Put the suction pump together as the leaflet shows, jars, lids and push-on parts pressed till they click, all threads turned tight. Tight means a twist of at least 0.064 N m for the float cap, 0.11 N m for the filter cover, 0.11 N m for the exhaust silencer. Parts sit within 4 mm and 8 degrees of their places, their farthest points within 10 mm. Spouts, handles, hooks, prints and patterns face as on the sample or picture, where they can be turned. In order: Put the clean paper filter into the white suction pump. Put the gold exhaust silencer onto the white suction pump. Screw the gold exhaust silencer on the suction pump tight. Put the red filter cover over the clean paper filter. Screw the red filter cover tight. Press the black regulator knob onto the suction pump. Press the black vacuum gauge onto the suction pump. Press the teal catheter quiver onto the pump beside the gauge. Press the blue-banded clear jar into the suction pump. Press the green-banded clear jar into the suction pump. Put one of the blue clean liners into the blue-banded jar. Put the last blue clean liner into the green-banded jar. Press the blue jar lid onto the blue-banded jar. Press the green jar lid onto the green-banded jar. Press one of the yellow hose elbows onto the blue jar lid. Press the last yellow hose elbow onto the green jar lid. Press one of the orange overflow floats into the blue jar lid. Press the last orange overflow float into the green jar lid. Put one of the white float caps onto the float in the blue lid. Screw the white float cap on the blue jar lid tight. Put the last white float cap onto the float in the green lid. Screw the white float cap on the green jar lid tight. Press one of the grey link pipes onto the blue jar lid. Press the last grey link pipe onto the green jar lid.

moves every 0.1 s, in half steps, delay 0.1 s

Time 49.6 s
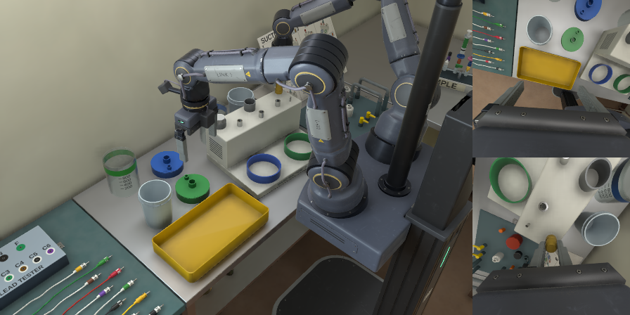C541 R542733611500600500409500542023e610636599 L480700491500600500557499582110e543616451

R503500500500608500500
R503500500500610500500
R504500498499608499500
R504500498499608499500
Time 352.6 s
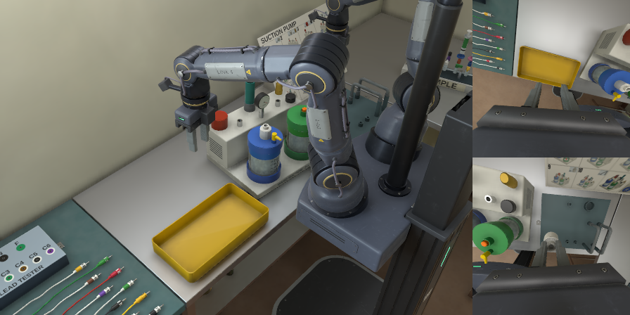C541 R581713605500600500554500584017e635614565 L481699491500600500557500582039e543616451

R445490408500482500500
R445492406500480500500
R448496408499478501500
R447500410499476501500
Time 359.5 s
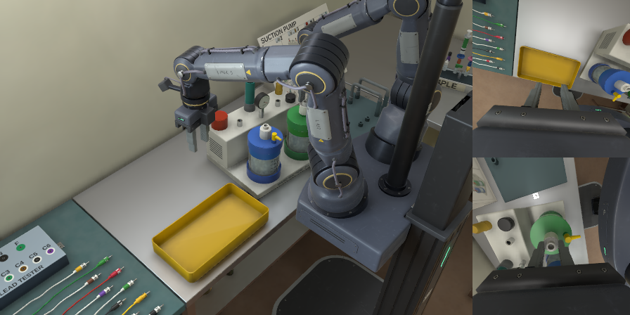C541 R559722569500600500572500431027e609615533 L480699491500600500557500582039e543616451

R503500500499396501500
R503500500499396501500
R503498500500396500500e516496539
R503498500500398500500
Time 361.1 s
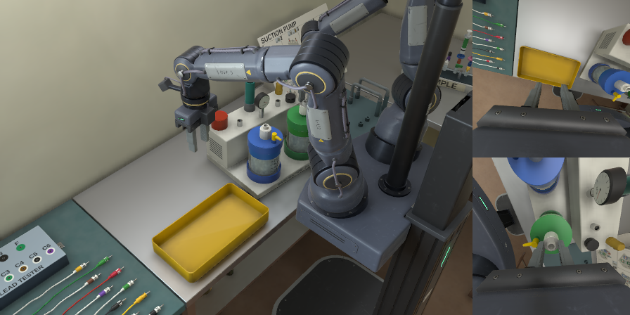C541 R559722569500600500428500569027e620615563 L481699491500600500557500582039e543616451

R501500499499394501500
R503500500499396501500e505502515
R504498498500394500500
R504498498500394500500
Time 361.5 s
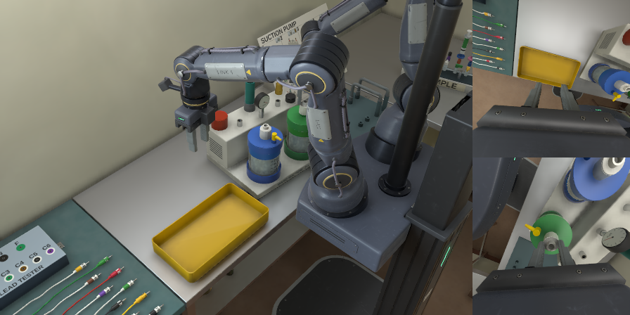C541 R559722569500600500400500497027e621615567 L481699491500600500557500582039e543616451

R503500500500404500500
R501500501501438501500
hold
R503498500500498500500
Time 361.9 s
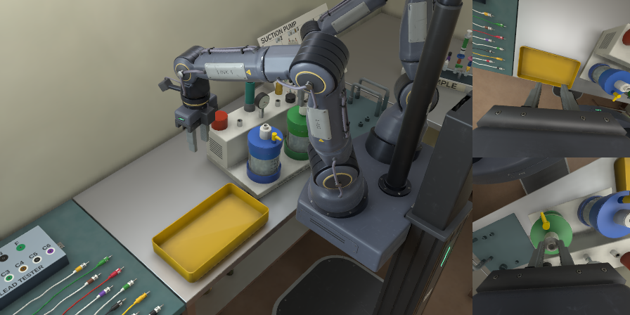C541 R559722569500600500412500452027e622616570 L481699491500600500557500582039e543616451

R503498500500500500496
hold
R501500499
hold
R503500500500500500496
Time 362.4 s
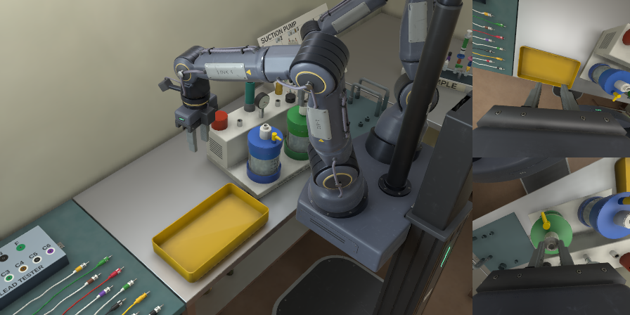C541 R559722569500600500412500452023e622616570 L481699491500600500557500582039e543616451

R503498500
R503498500500502500496
hold
R503500500500508500500
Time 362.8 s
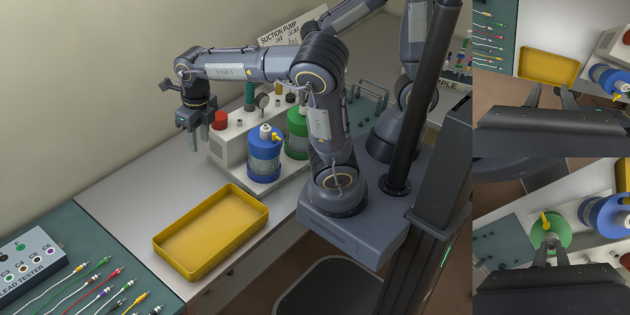C541 R559722569500600500412500453017e622616570 L481699491500600500557500582039e543616451

R503500500500544500496
R503500500500586500500
R503500500500604500500
R503500500500608500500
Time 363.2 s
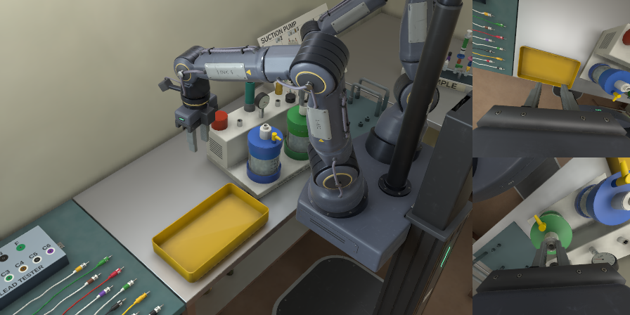C541 R559722569500600500400500494017e621615567 L481699491500600500557500582039e543616451

R503500500500608500500e493494475
R503502500500608500500
R503500500500608500500
R503500500500608500500
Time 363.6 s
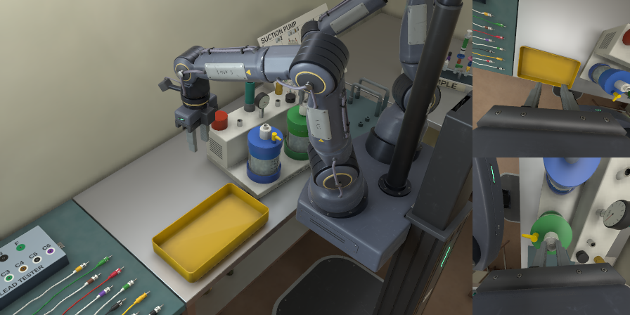C541 R559723569500600500427500568017e620614562 L481699491500600500557500582039e543616451

R503500500500608500500
R503502500500606500500e491496471
R503502500500610500500
R503502500500610500500
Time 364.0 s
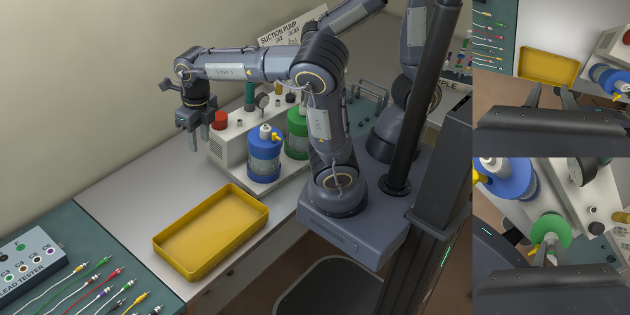C541 R559723569500600500499500600017e618614557 L481699491500600500557500582039e543616451

R503502500500610500500
R503502500500606500500
R503502500500608500500
R503502500500608500500e482500457
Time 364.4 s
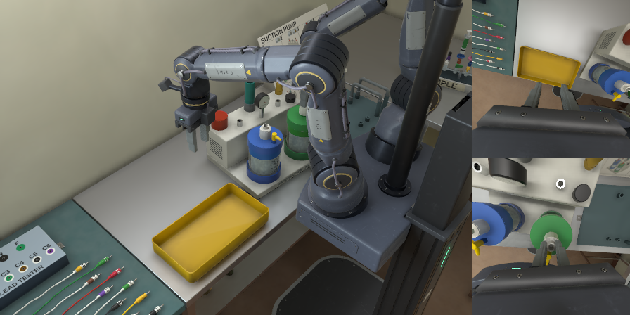C541 R559723569500600500573500568017e616613551 L481699491500600500557500582039e543616451

R503502500500606500500
R503502500501610499500
R503502500501608499500
R503502500500608500500
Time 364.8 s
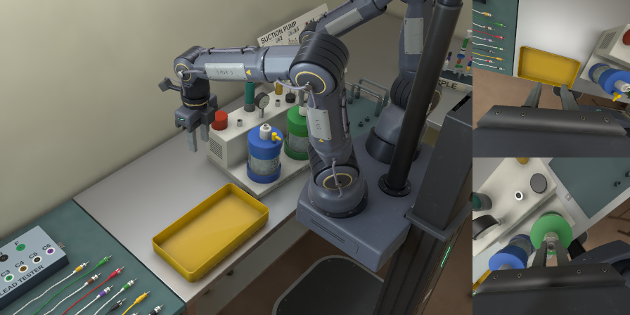C541 R559723569500600500600500493017e612614541 L480699491500600500557500582039e543616451

R503502500500608500500
R503502500500610500500
R503502500500610500500
R503502500501610499500
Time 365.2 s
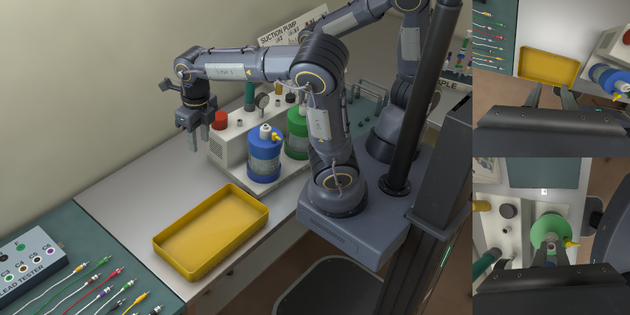C541 R559723569500600500563500422017e607616530 L481699491500600500557500582039e543616451

R503502500501608499500e466526435
R503502500500610500500
R503502500500606500500
R503502500500600500500
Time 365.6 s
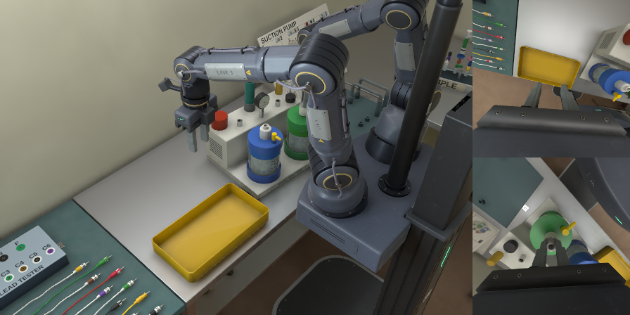C541 R559723569500600499487499401017e600622518 L480699491500600500557500582039e543616451

R503500500501564499500
hold
R503500500500502500500
hold
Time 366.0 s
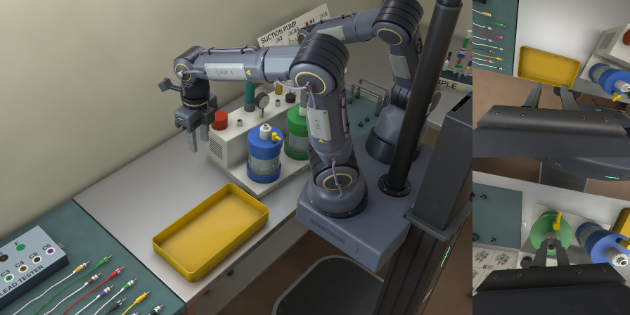C541 R559723569500600500451500413017e598625514 L480699491500600500557500582039e543616451

R503500500500500500510
hold
hold
hold
hold
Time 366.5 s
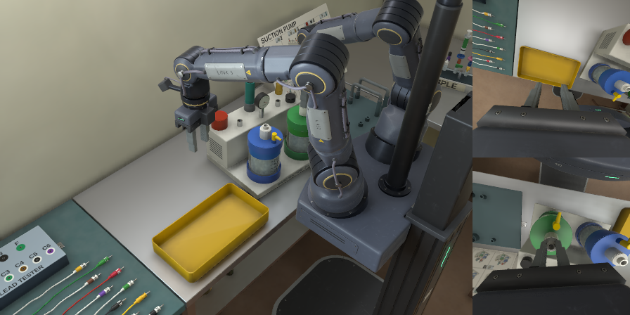C541 R559723569500600500451500413027e598625514 L480699491500600500557500582039e543616451

hold
R503500500500492500500
R503498500500456500500
R504498501500416500500
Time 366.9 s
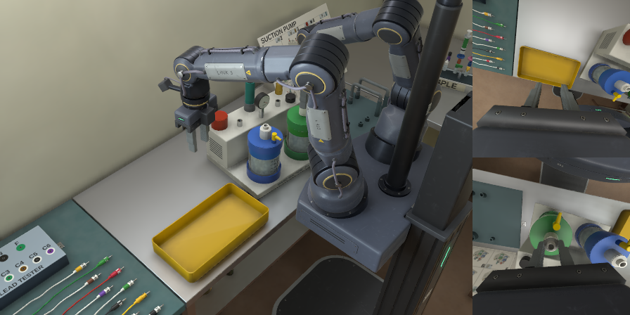C541 R559723569501600500463500407027e599624516 L480699491501600500557500582039e543616451

R504498501499398501500
R504498498499394501500
R503498500501396501500
R503498500501396501500
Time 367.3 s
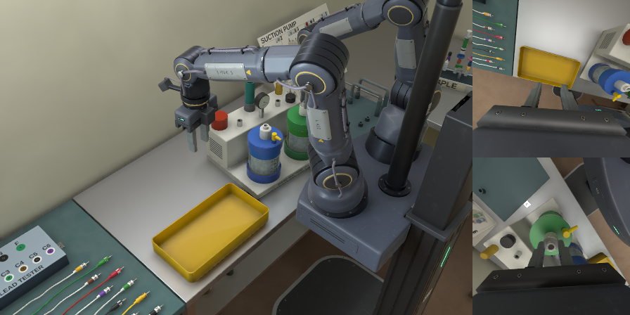C541 R559723569500600500539500408027e606617527 L480699491500600500557500582039e543616451

R503500500500394500500
R503500500500396500500
R503498500500396500500
R503498500500396500500
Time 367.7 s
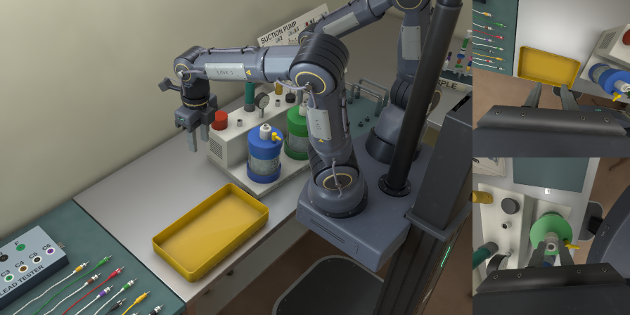C541 R559723569500600500594500465027e611614539 L480699491500600500557500582039e543616451

R503498500500396500500
R503498500500396500500e512496538
R503500500500396500500
R503500500500396500500
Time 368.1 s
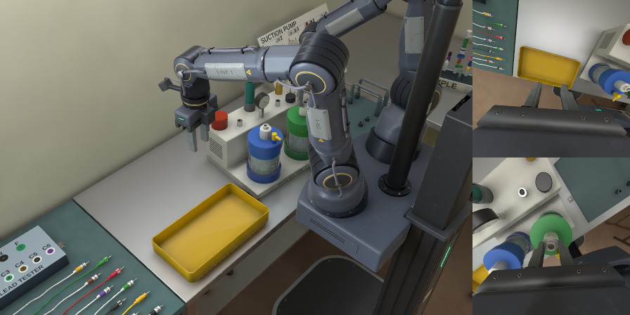C541 R559723569500600500591500542027e615613548 L480699491500600500557500582039e543616451

R503498500500396500500
R503498500500394500500
R503500500500394500500
R503500500500396500500
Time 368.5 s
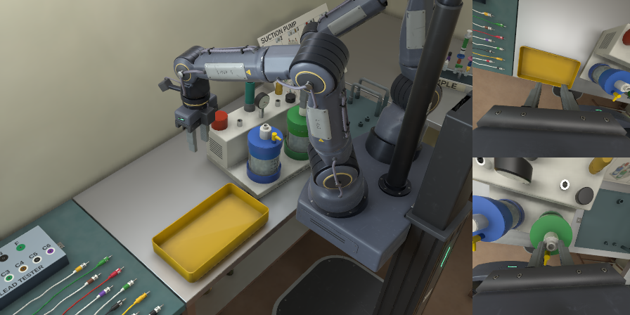C541 R559723569500600500534500594027e617613556 L481699491500600500557500582039e543616451

R503498500500396500500
R503498500500396500500e507504519
R503498500500394500500
R503500497500394500500
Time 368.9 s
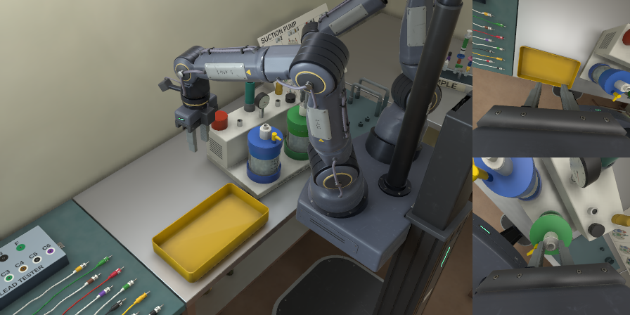C541 R559723569500600500457500590027e619614561 L481699491501600500557500582039e543616451

R503500500500394500500
R503498500500396500500
R503498500500396500500
R503498500500396500500
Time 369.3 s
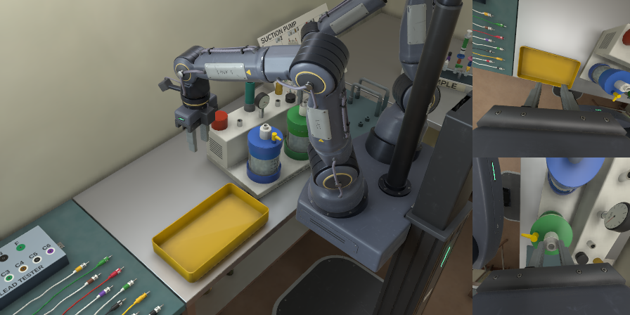C541 R559723569500600500405500532027e620615566 L481699491500600500557500582039e543616451

R503500500500396500500
R501500499500402500500e503502511
R504500498500440500500
R503498497500478500500
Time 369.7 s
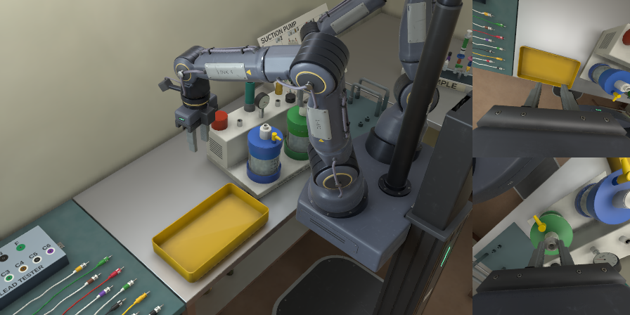C541 R559723569500600500405500468027e621616569 L481699491500600500557500582039e543616451

R503498500
R501500501499500501496
R503500500
hold
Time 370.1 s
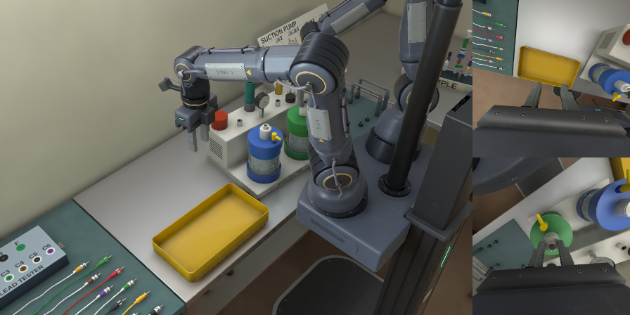C541 R560723569500600499406500466027e621616569 L481699491500600500557500582039e543616451

hold
R501498499500502500496
hold
R503500500500500500496
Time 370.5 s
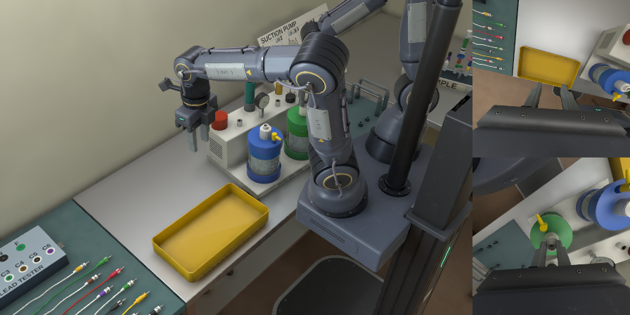C541 R559723569500600499406500467019e621616569 L481699491500600500557500582039e543616451

hold
R503500500500500500496
hold
R503500500501508501500
R503500500501544501500
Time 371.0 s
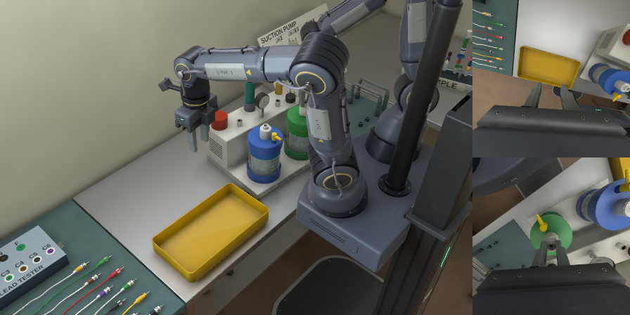C541 R559723569500600500405500469017e621616569 L481699491500600500557500582039e543616451

R503502500500586500500
R503502500500604500500
R503502500500608500500
R503502500500610500500
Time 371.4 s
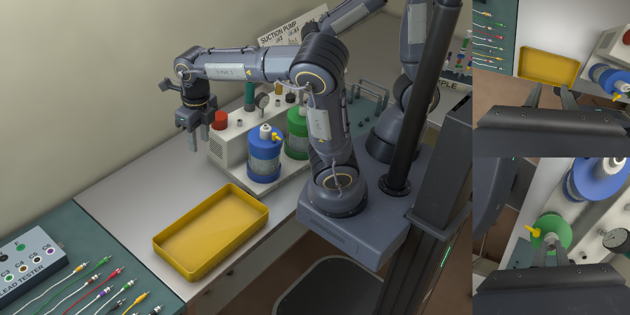C541 R559723569500600500408500539017e620615566 L480699491500600500557500582039e543616451

R504502501500608500500e489494474
R504502501500608500500
R504502501500610500500
R504502501500608500500
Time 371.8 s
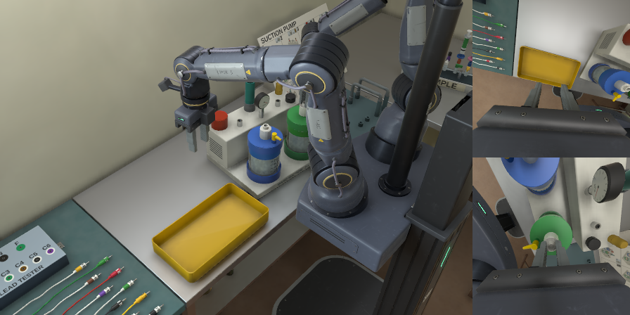C541 R559723569499600500465500594017e619614560 L480699491500600500557500582039e543616451

R506502500500608500500
R504502498499608499500
R504502498499610499500e485498465
R504502498500610500500
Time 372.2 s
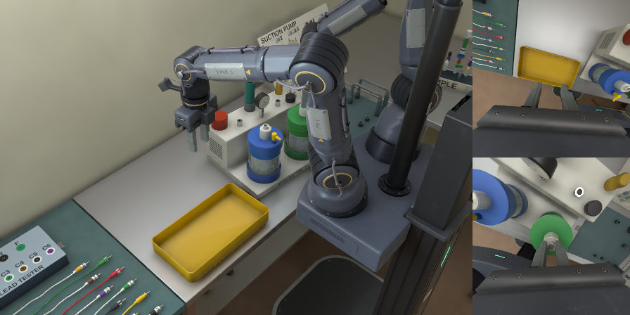C541 R559724569500600500544500590017e617613554 L480699491500600500557500582039e543616451

R504502498500608500500
R504502498500608500500
R504502498500608500500
R504502498499610499500e479504454
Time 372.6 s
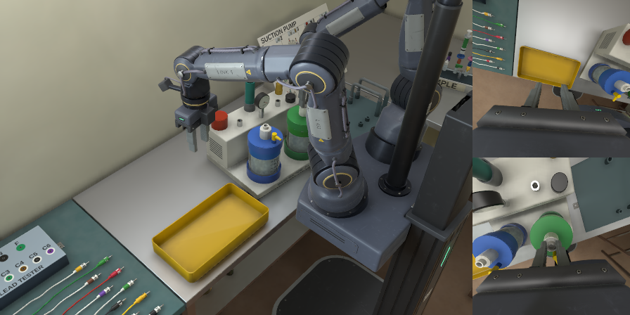C541 R559724569500600500596500528017e614613547 L481699491500600500557500582039e543616451

R504502498499608499500
R504502498500608500500
R504502498500606500500
R504502498500610500500
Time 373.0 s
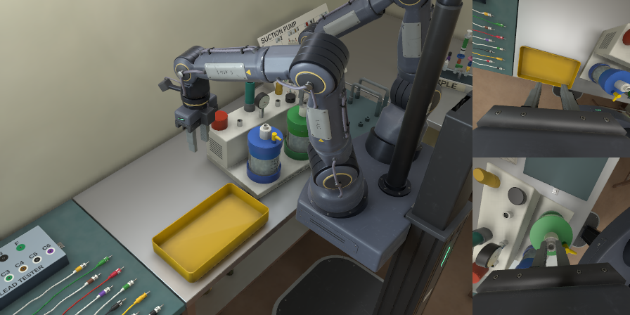C541 R559724569500600500586500450017e610615537 L481699491500600500557500582039e543616451

R504502498501608499500
R503502500501608499500
R501502499500608500500
R503502500500610500500e464530438
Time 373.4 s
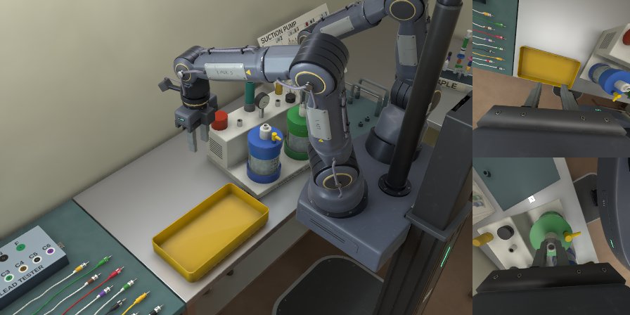C541 R559724569500600500523500403017e604618525 L480699491500600500557500582039e543616451

R503502500500610500500
R503502500500608500500
R503502500500604500500
R503502500501564499500
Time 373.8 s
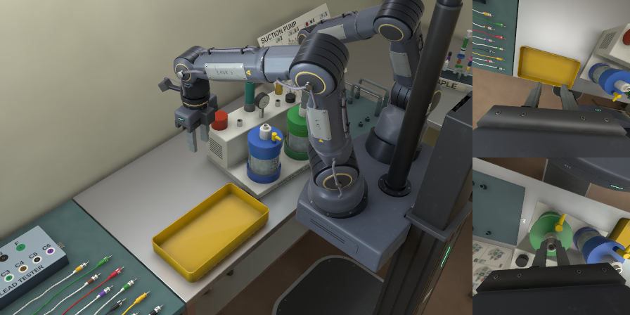C541 R559724569500600499446499416017e597625513 L480699491500600500557500582039e543616451

hold
hold
hold
R503502500500498500510
hold
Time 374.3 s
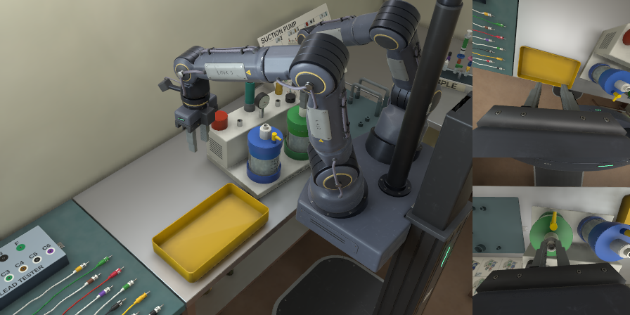C541 R559724569500600500438500422017e596627512 L480699491500600500557500582039e543616451

hold
hold
R503498500500476500500
R503498500500432500500
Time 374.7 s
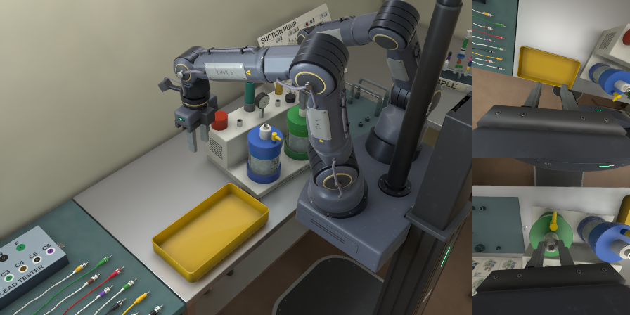C541 R559724569501600500443500418027e596626512 L480699491501600500557500582039e543616451

R504498501499402501500
R504498501499392501500
R503498500501394501500
R501498499501394501500
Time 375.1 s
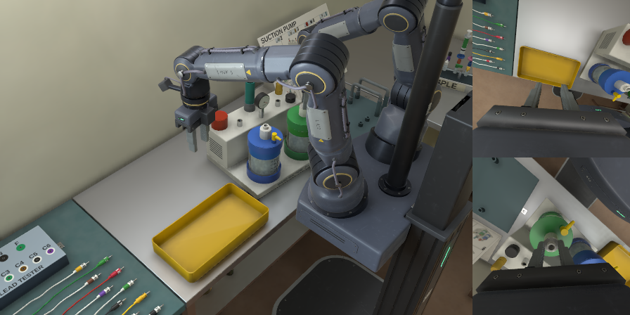C541 R560724569500600500516500401027e603619523 L481699491500600500557500582039e543616451

R503498500500390500500
R503500500500392500500
R503500500500392500500
R503498500500394500500
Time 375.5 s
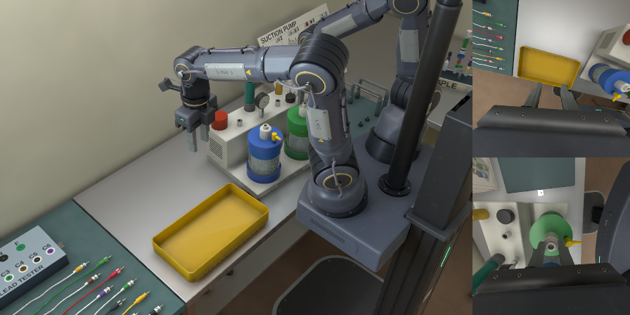C541 R559724569500600500583500444027e609615535 L480699491500600500557500582039e543616451

R503498500500392500500
R503498500500394500500
R503498500500394500500
R503500500500392500500e512498538
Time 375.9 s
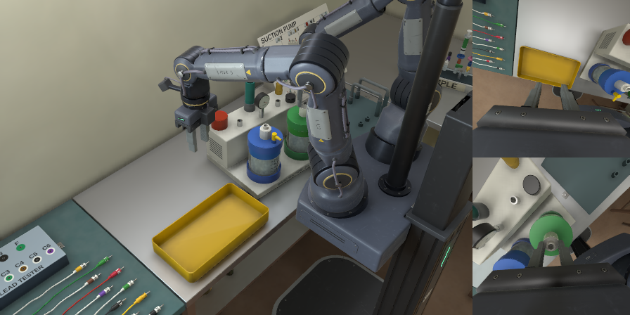C541 R559724569500600500598500522027e614613546 L480699491500600500557500582039e543616451

R503500500500392500500
R503498500499394499500
R503498500500392500500
R503500500500394500500
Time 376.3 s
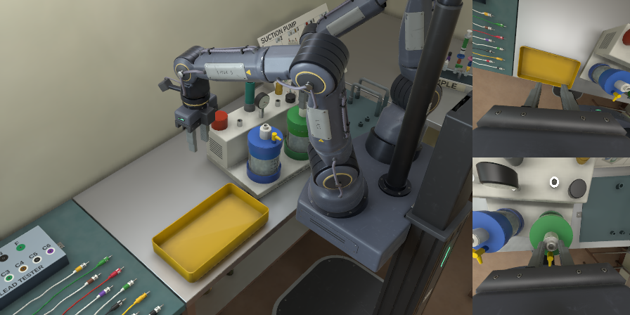C541 R559724569500600500551500586027e616613554 L480699491500600500557500582039e543616451

R503500500500392500500
R503498500500392500500
R504498498500392500500e508502521
R503498500500392500500
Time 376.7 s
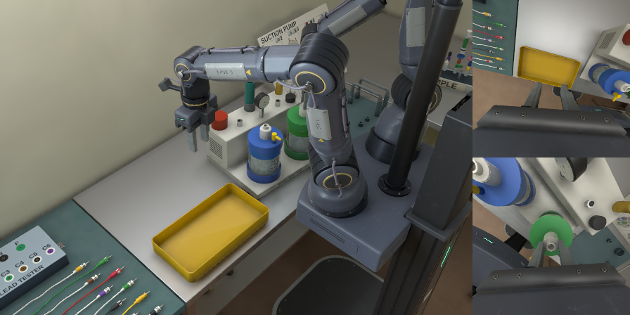C541 R560724569500600500473500596027e618614560 L481699491500600500557500582039e543616451

R501500499500392500500
R503500500500392500500
R503498500500394500500
R503498500500392500500
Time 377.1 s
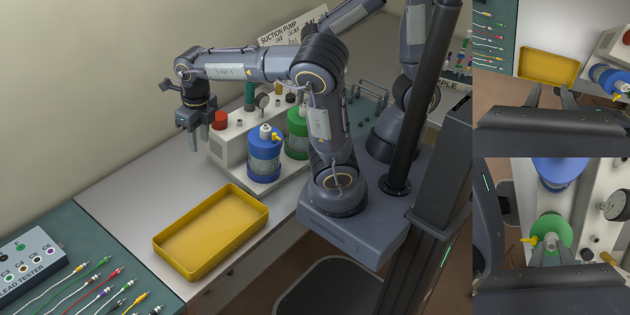C541 R559724569500600500412500547027e619615565 L481699491500600500557500582039e543616451

R503498500500390500500
R503500500499390501500
R501500499499416501500e502504510
R501500499500462500500
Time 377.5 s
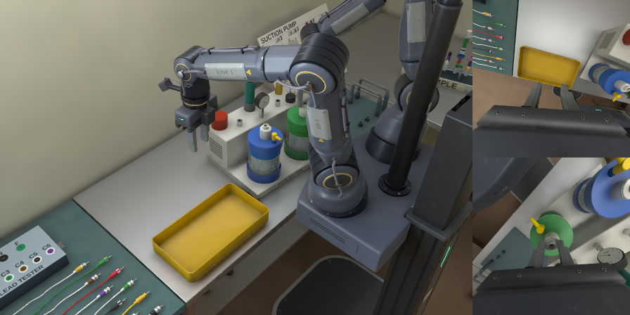C541 R560724569500600500403500474027e620616570 L481699491500600500557500582039e543616451

R501498499
hold
R503498500500500500496
hold
hold
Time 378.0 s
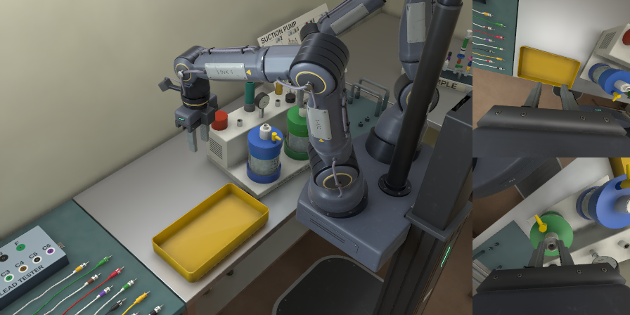C541 R559724569500600500405500470027e620616569 L481699491500600500557500582039e543616451

hold
R503500500501500501496
hold
R503500500500500500496
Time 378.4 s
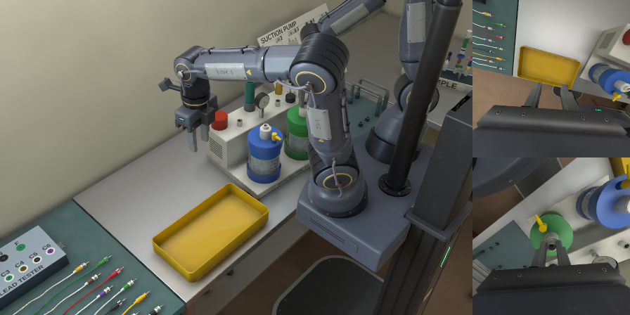C541 R559724569500600500405500470019e620616569 L481699491500600500557500582039e543616451

hold
R503500500500500500496
hold
R503500500500526500500
R503500500500568500500
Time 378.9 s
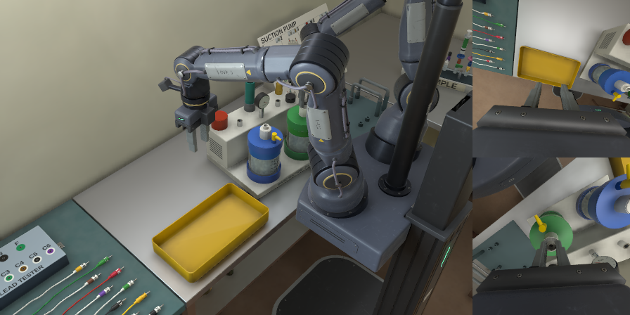C541 R559724569500600500404500472017e620616569 L481699491500600500557500582039e543616451

R503500500500598500500
R503500500500608500500
R503502500500608500500
R503502500500608500500
